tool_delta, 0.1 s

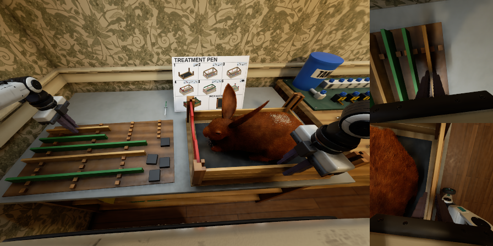R 359 441 162, 0 100 -1, 5 -1 -100, 26. L -562 507 383, 0 100 1, -8 -1 100, 9. Base. Head -3 50. Camera 1340, 0 77 64, 100 0 0

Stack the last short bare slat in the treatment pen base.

R499500497 L500500495500500500491 B500500500 E500499
